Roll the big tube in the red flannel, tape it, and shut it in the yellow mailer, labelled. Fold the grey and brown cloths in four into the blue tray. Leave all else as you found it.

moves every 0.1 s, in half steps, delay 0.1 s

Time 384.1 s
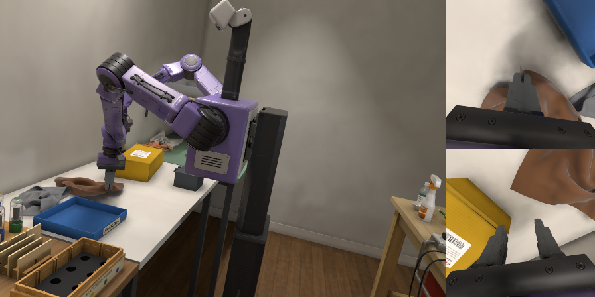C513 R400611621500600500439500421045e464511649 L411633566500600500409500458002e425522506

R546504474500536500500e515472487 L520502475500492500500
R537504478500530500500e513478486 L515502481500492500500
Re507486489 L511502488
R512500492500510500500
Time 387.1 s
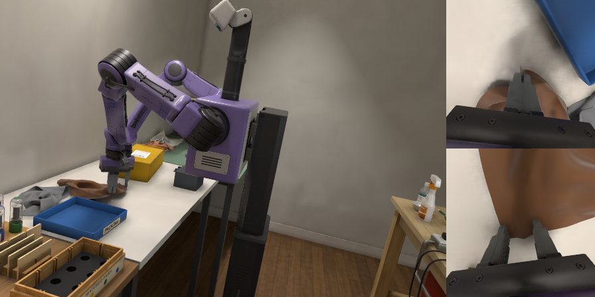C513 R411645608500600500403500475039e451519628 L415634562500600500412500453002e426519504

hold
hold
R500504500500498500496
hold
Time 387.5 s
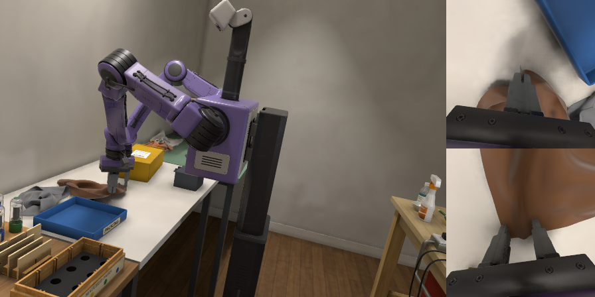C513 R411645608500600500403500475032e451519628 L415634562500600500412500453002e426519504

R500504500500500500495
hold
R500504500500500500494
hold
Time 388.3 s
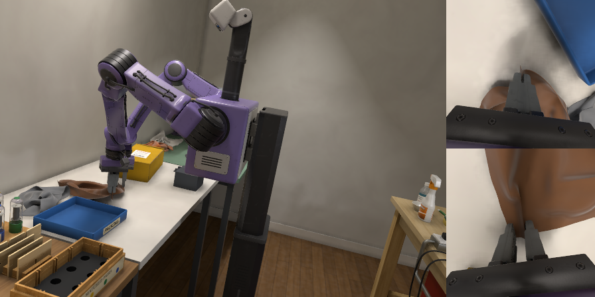C513 R411645608500600500403500475012e451519628 L415634562500600500412500453002e426519504

R501504502500500500496
hold
R502504499500500500497
hold
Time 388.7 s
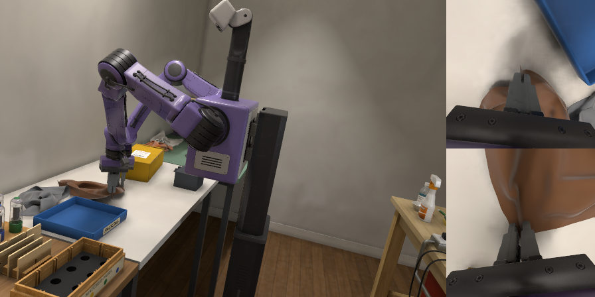C513 R411645608500600500403500475003e451519628 L415634562500600500412500453002e426519504

R502504499500498500504
R502504499499498498497
hold
hold
R501504502500500500504
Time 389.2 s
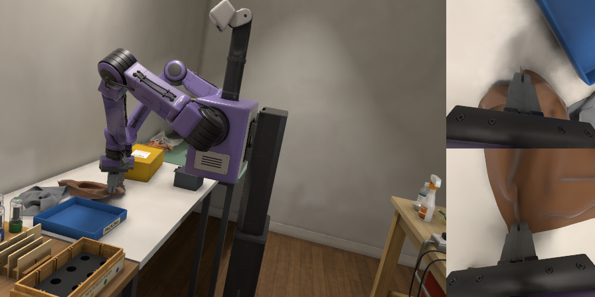C513 R411645608500600500403500474002e451519628 L415634562500600500412500453002e426519504

Re500504506
hold
hold
hold
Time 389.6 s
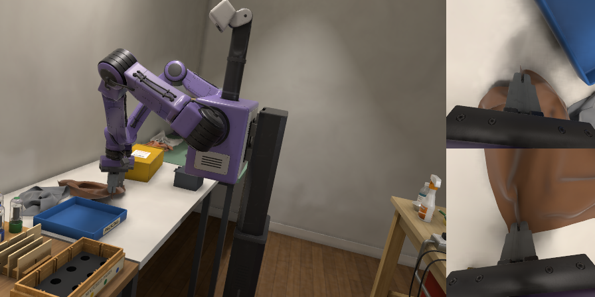C513 R411645608500600500403500474002e451519629 L415634561500600500412500453002e426519504

hold
R502492501500498500500 L505488503
R503476503500496500500 L512472505
R502452506500492500500 L523450508500498500500
R502428508500488500500 L534434509500496500500e521456487
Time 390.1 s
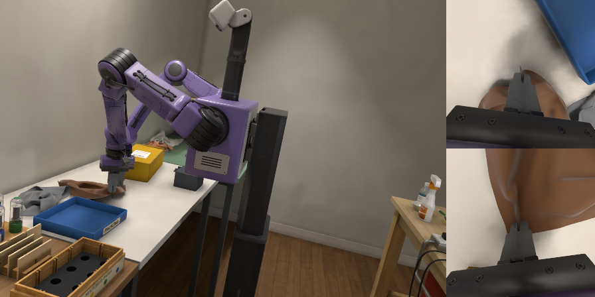C513 R411644608500600500404500474002e452519629 L415633562500600500412500453002e427518504

R505414509500484500500 L541422511e527450486
R505410509500484500500 L543418512498496501500e531448485
R505410509499484498500 L544418514498496501500e533450486
R505410509499484498500 L546420514498494499500
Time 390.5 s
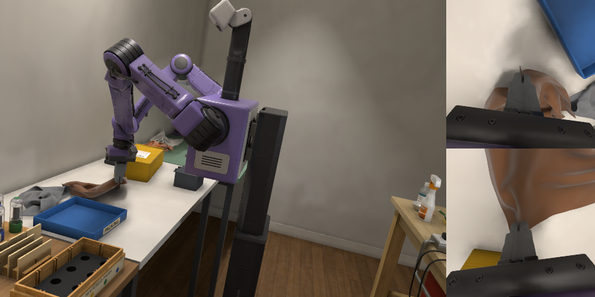C513 R411631609499600500406499466002e459509634 L421620564500600500413500452002e432508501

R510410512499484498500 L551424516499494498500
R514412513500482500500e552458535 L557428516499492498500
R519412513500482500500e554460536 L562430519500490500500
R520414513500482500500e556462535 L562432519500490500500
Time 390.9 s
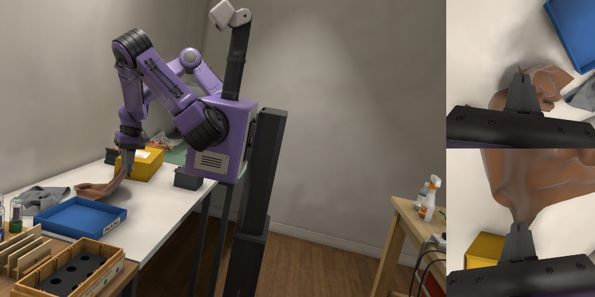C513 R412619611500600500409499459002e465504638 L428610566500600500414500449002e436503500

R521414515501484498500e557464531 L563432521500490500500
R520414513501484498500e559468529 L563432521499490498500
R520412513501484498500e559470529 L562432519499490498500
R520412513500484500500e560474528 L562432519499490498500
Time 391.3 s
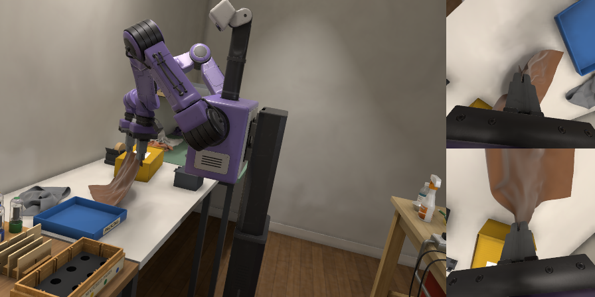C513 R415606613500600500413500451002e473498643 L437599569500600500417500444002e443496500

R521412515500484500500e560476526 L564432519500490500500
R521414515500484500500e559478524 L564434521500490500500
R523414514500484500500e557482523 L564434521500492500500
R520416513499484498500e554484521 L563434521499492498500
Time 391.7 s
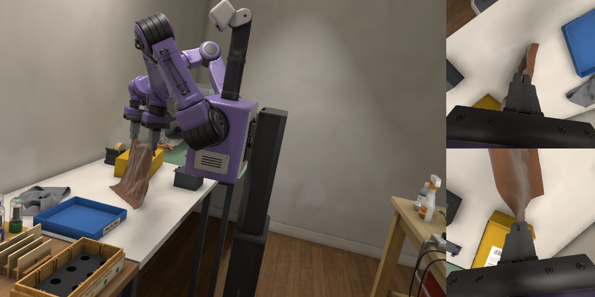C513 R419592615499600500417499444002e483494648 L447589572500600500420500440002e450491500

R518426511499486498500e546488515 L553442518499492498500
R513442509501488498500e534492511 L544454514
R508462506 L528472509
L514486504500498500500
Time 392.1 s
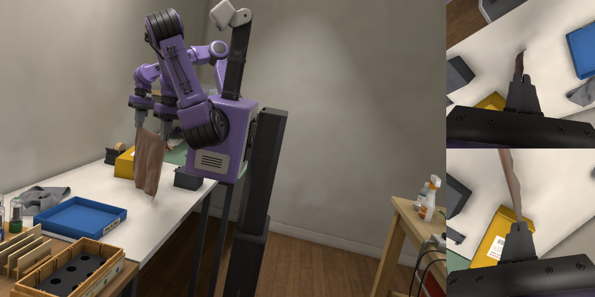C513 R422580617500600500422500437002e491492651 L456579575500600500423500437002e455487500

R501492502500498500500
hold
hold
hold
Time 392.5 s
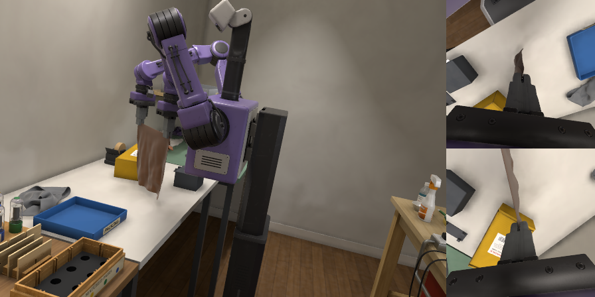C513 R422578617500600500423500436002e492491651 L457578575500600500423500436002e457487500

hold
hold
L499500498
hold
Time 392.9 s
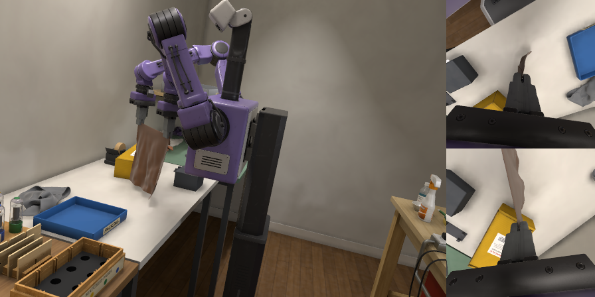C513 R422578617500600500423500436002e492491651 L457578576500600500423500436002e457487500

hold
hold
hold
hold
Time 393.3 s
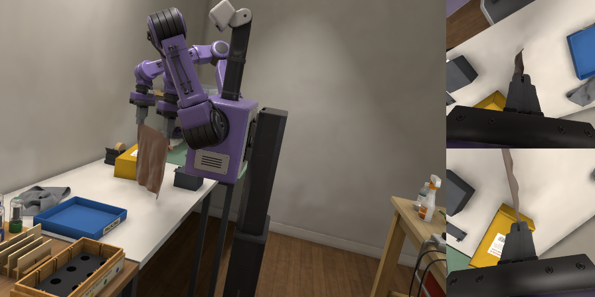C513 R422578617500600500423500436002e492491651 L457578575500600500423500436002e457487500

hold
hold
hold
hold
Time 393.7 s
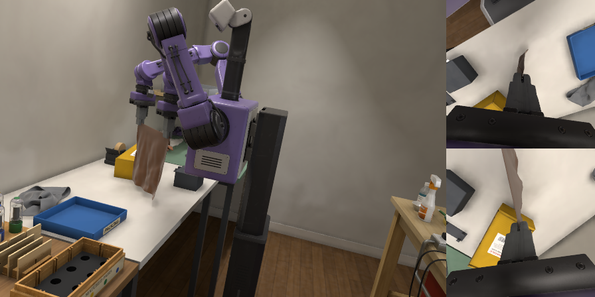C513 R422578617500600500423500436002e492491651 L457578575500600500423500436002e457487500

hold
hold
hold
hold
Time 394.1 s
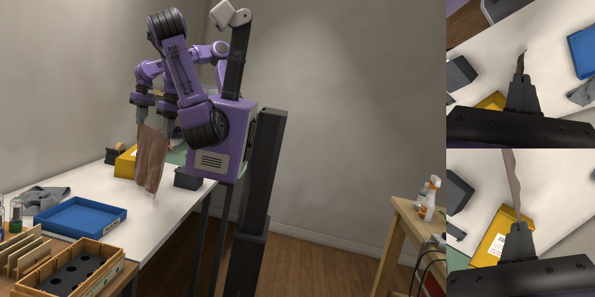C513 R422578617500600500423500436002e492491651 L457578575500600500423500436002e457487500

hold
hold
hold
hold
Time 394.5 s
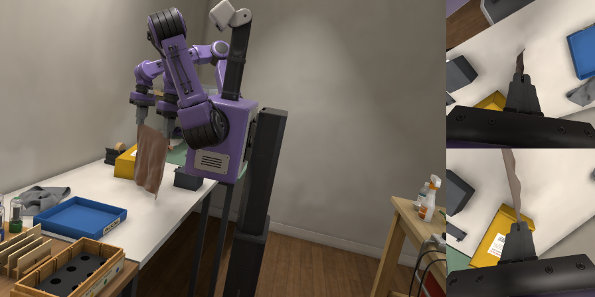C513 R422578617500600500423500436002e492491651 L457578575500600500423500436002e457487500

hold
hold
hold
R496510499 L498510499
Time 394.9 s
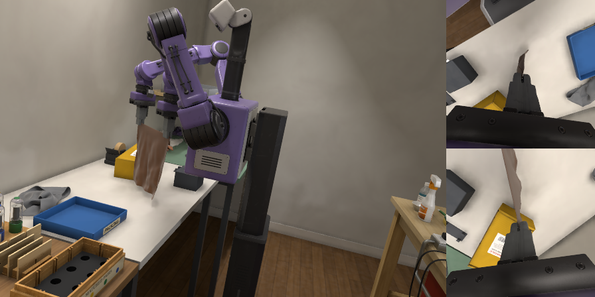C513 R422578617500600500423500436002e492491651 L457578575500600500423500436002e457487500

R491522497 L493522496
R484540494 L486540494
R476552490 L476552490
R464554484 L465554481
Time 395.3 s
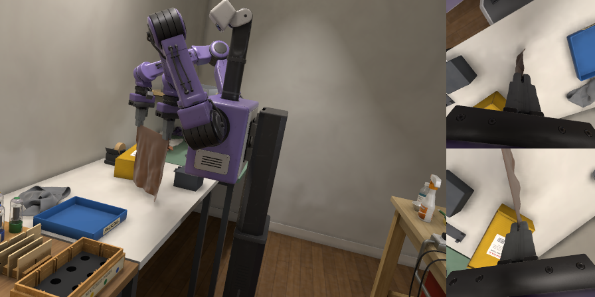C513 R421581617500600500423500436002e489492650 L456581575500600500423500436002e455487501

R455548476 L455548474
R447540470 L449542467
R444536465e437524471 L446538464e468518478
R444536465e437528471 L443538463
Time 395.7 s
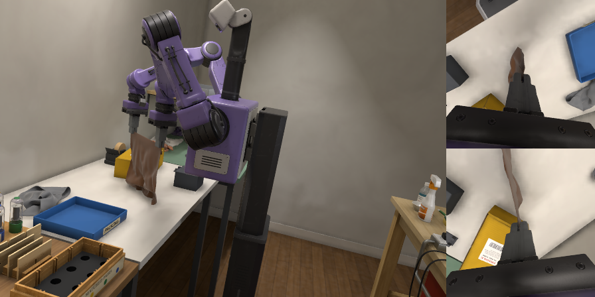C513 R415588614501600500423500436002e482494647 L451588572500600500423500436002e452489501

R444538466e439530470 L444540465
R445542468e441532470 L444542466
R445544470e443534469 L447544468
R447544470e445536468 L447544468
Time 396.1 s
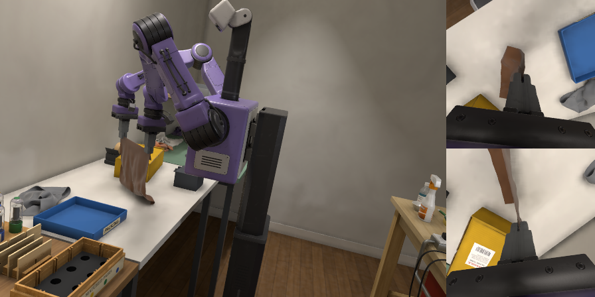C513 R406595608501600500423501436002e470500641 L441594566500600500423500436002e446493497

R447544470e447538468 L449546467
R447546470e449540467 L447546468
R447546470e449544467 L449548467
R448548472 L447548468
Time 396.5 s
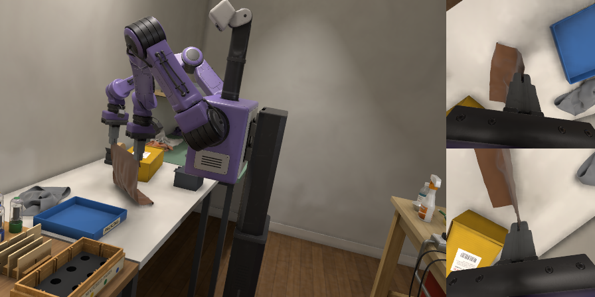C513 R399601604501600500423500436002e464504637 L434601562500600500423500436002e443496495

R450546471 L449548467
R451548469 L450548467
R453548468 L452550466
R453550468 L454552466
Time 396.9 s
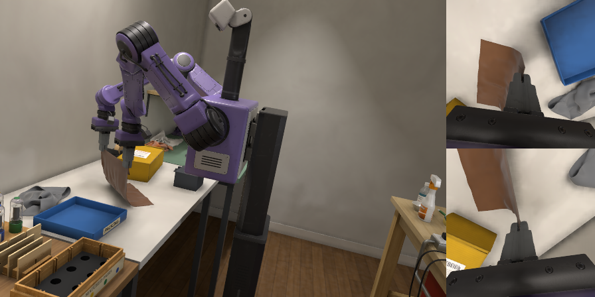C513 R390609599501600500423500436002e454514631 L425609557500600500423500436002e438501494

R453550468 L454552466
R453550468 L454552466
R455548467 L454550466e473534485
R460542472 L459544468
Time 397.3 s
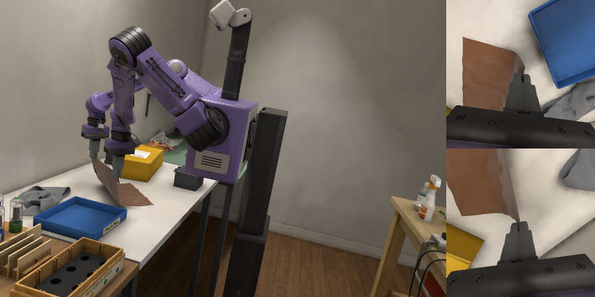C513 R384616594501600500423500436002e450520626 L419615553500600500423500436002e435504493

R468532478 L467534474
R479520485 L480522483
R489510493
hold
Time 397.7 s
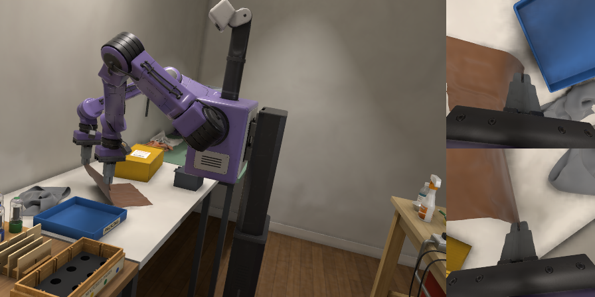C513 R378622590501600500423500436002e446528621 L414621549500600500423500436002e432508491

hold
hold
R508500506502502499500 L507502502501502498500
R519502513501504498500 L517502508501504498500
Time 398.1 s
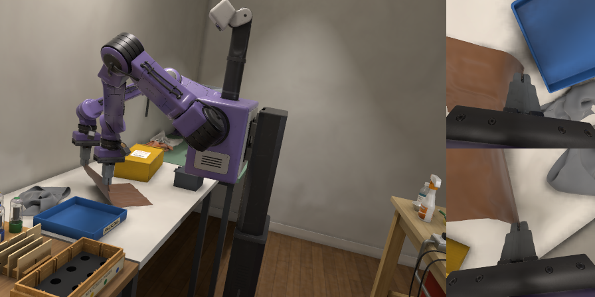C513 R378622590500600500423500436002e446529621 L413622548500600500423500436002e432509491

R532502524503506497500 L530504518505508494500
R543504531505508494500e512476526 L541504525504510493500
R550504535507508494500 L547506532506510492500
R555504538506510492500 L551508533507510489500
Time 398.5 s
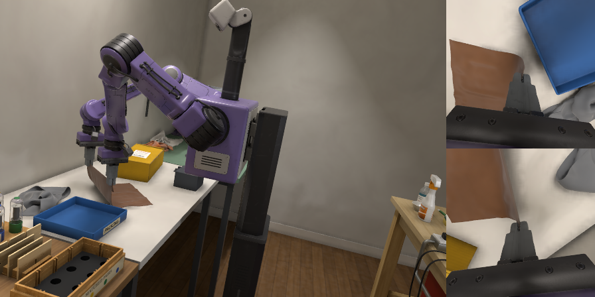C513 R383623593502600501421502438002e447526623 L417622551502600502421503439002e431509491

R555506538506508492500 L551512533507508489500
R557508537507508489500 L551512533509506487500
R555512538509504489500 L551514533509502487500
R556514540511504486500 L550516533511500486500
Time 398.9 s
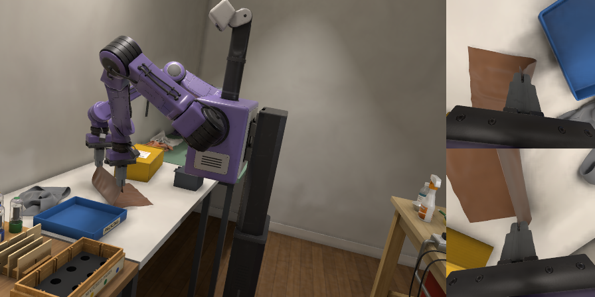C513 R391624599506600504419507442002e450521626 L425624556508600505419510443002e430511493

R556516540510502485500 L550516533511500486500e485524506
R556518540510500485500 L550516533511500486500e483528505
R553520538512500484500 L550520533510500485500
R553524538512500484500 L547524532510500485500
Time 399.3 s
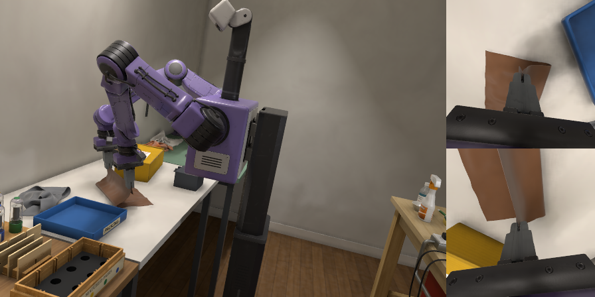C513 R399626604513599509419516443002e451519628 L432627561515598511420518443002e428514495

R551528537513500481500 L545530531511500482500
R550534535513500481500 L542532529511500482500
R548536534515500479500e489524497 L542534529513500481500
R545538533515500481500 L540534528514500483500
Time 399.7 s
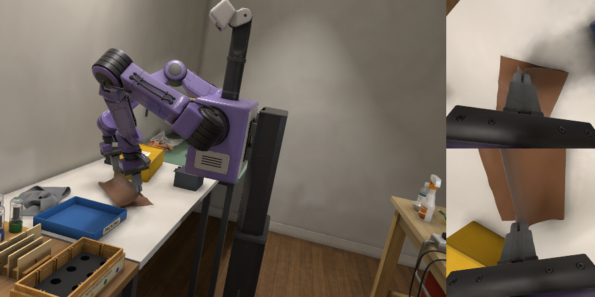C513 R408631611523596516422529445002e450520627 L440632567525596517422530445002e424522496

R537534527511500482500 L534532523512500484500
R529530521511500486500 L526526517509500489500
L515518510506500492500
R511510507
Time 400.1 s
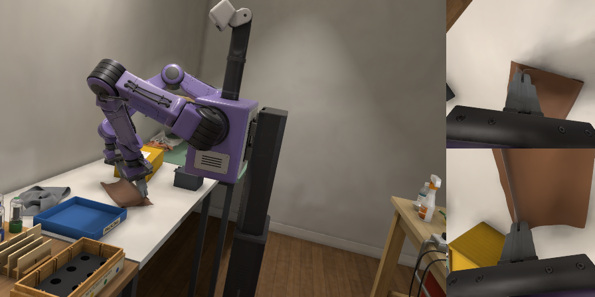C513 R413636614531593521424537447002e449524627 L444636570531593521424537447002e422527497

hold
hold
hold
hold
R498504501 L500504500
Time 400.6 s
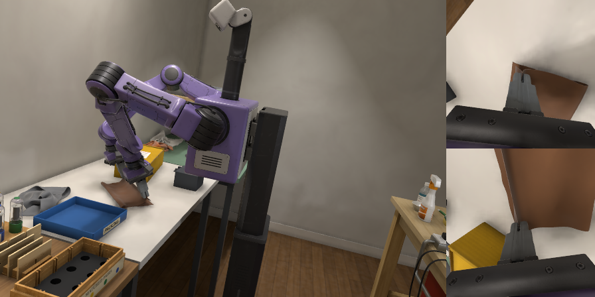C513 R414636614532592522424539447002e448525626 L445636570532592522425539447002e422529496

R498508499498500501500 L500508500498500501500
R498516499499500502500 L499516498497500503500
R498522499497500505500 L499520498
R498526501497500505500 L499524498497500505500
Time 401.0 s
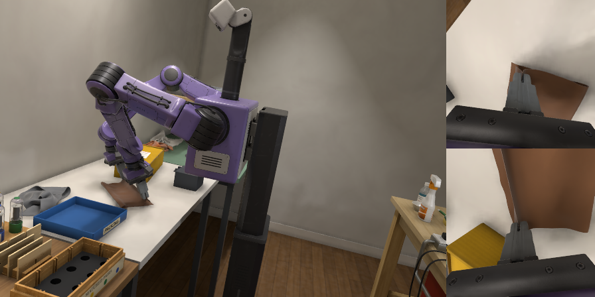C513 R413638614531592522424538447002e448525626 L445638570531593522424538447002e421529497

R500526500495500506500 L499524498497500505500
R500522500 L499522498497500505500
R500518500497500505500 L499518498497500505500
hold
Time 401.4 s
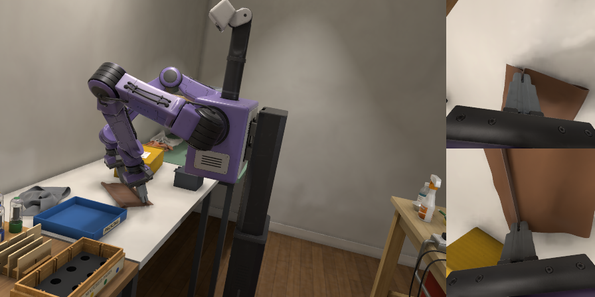C513 R413642614529594520423535446002e447527627 L445642570529594520423535446002e422529501

L500506500
hold
hold
R498500501
hold
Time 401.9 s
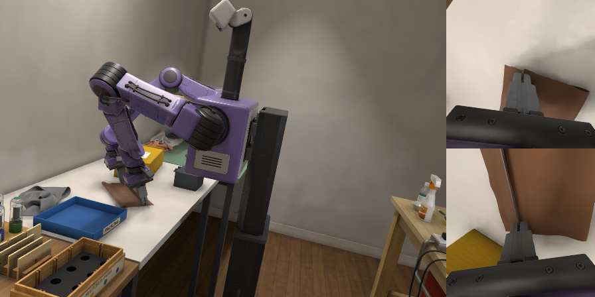C513 R413643614528594520423534446002e447527627 L445642570528594520423534446002e422529502

R498500501500500500510 L500502500498500501510
R500498500499500502507 L502502499498500501507
R502498501497500503507 L502500501497500503507e503494512
R504496501495500506500 L502496501495500506500e506486515
R505496503495500506516 L505494503496500507511
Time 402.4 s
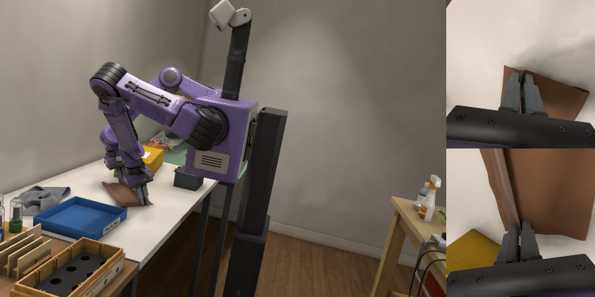C513 R413643614527594519423533446019e448527628 L445643570527594519423533446019e422528504

R503494503496500507500 L505494503494500508500
R503496503496500507500 L503496503496500507500
R502496501
hold
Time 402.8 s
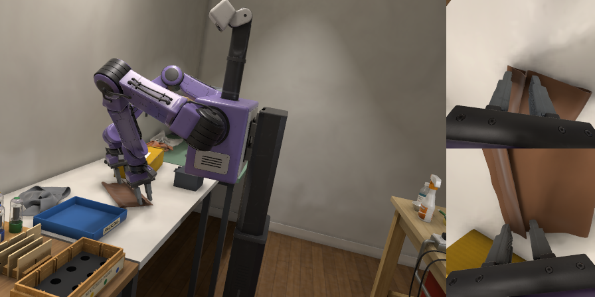C513 R414642615523596517422529445030e449524629 L445642570523596516422528445030e424525507

hold
hold
hold
R498486499497500503500 L499484498497500503500
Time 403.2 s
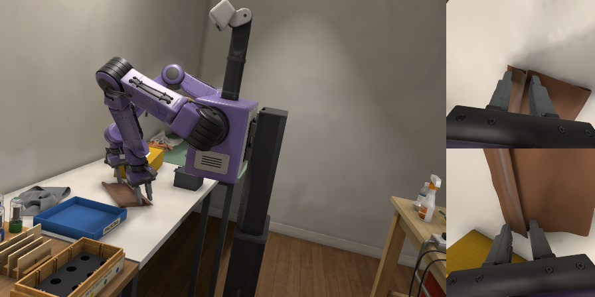C513 R414642615523596516421528445030e449524629 L445642570523596516421528445030e424525508

R495470497493500506505 L497468497494500508505
R492444494491500513500e527456527 L494444495491500513500
R493430492490498515500 L492430494490502515500
R501436489489486514500 L482438497492514515500
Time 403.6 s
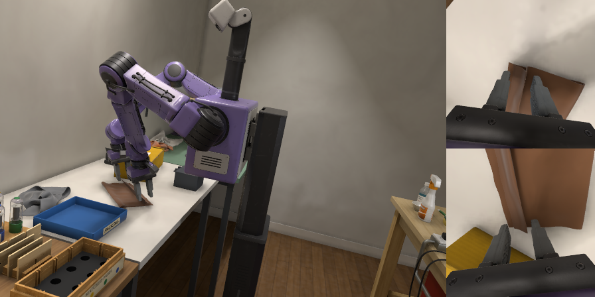C513 R413637614519597513420523444035e451521631 L445637570519597514421523444035e426521509

R509456487490474509504 L475456501495526512504
R516478485493462504500 L468478503498538509500
R520492484495456504500 L462490507502544506500e483524478
R522496483495454504500 L462496507502546506500e479532479
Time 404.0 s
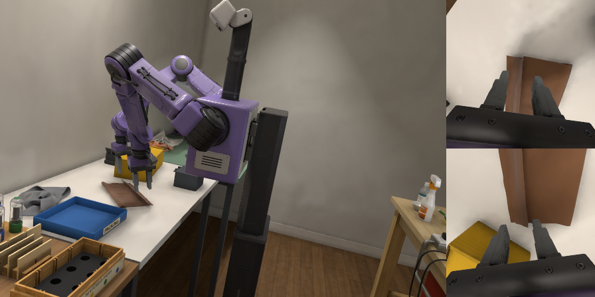C513 R414630612512599510427516433039e456514635 L441630570514599509412516454039e429515507

R526496484494452502503 L463496509502546506503
R526496484494452502500 L465496508502546506500
R526496484494452502500 L463496509502546506500
R524496482494454502500e512494519 L465496508504548505500
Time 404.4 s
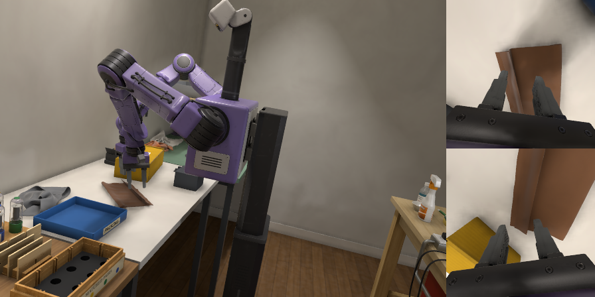C513 R418629610508599510446513417042e458512637 L435629571513599507404514477042e426519504

R524496482494454502503e513496521 L463496509504548505503
R524496482495454504500e513496521 L463496509504546505500
R524496482495452504500 L463496509502546506500
R526496482495452504500 L463496509502546506500
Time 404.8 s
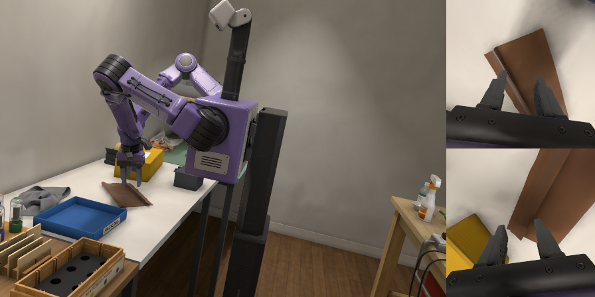C513 R422629607504600508471509405045e460510640 L429629573512599505401511506045e424524502

R526496482494452502503 L464496511502548506504
R526496482494452502500 L463496509504546505500
R526496482494454502500 L463498509504546505500
R526496482494454502500e511500522 L463496509504546505500e492526494
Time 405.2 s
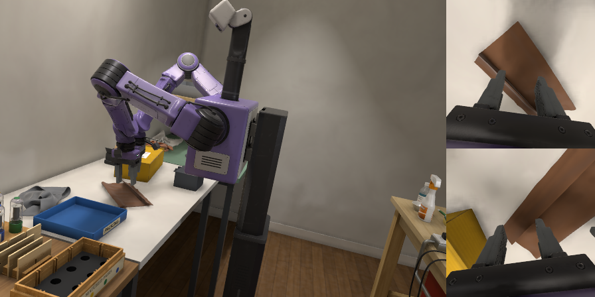C513 R425628604501600506493506400048e461510642 L424628574510599504404509527049e423527502

R526496482495454504504e509502524 L463496509502546508503e491526497
R526496482495452504500 L463496509502546508500
R526496482495452504500 L464496511502548508500
R526496482494452502500 L463496509504548505500
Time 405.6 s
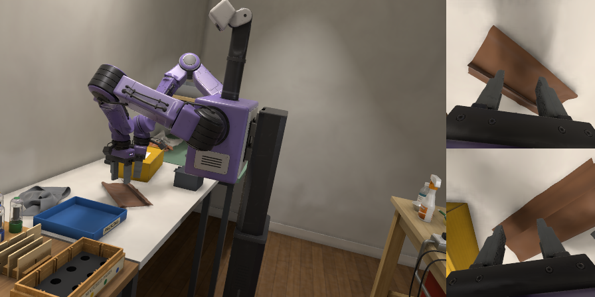C513 R429628602498600503518504402052e463510645 L418627575508600503414505550052e421530501

R526496482494454502503 L464496511504548505503
R526496482494454502500 L463496509504546505500
R526496482494454502500e509508522 L463496509502544506500
R523496485497460503500e508510521 L469498509502540506500
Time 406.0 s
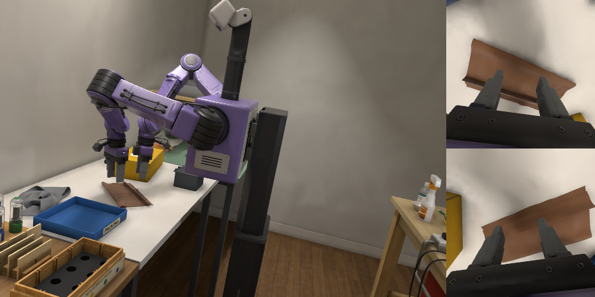C513 R433627599497600500542501409055e464510648 L413627577506600503429502570055e421533501

R517498489497468503500e507506517 L475498507501532504500
R512500492498480501500e503506510
L492498502501510502500
hold
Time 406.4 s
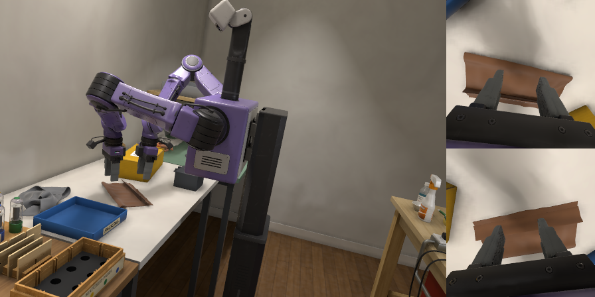C513 R436627597496600497557500418055e465511651 L409627578505600503442501581055e420536502

hold
hold
hold
R498506499500500500503 L502508501501500498503
R495514497500500500506 L507516504503500497506
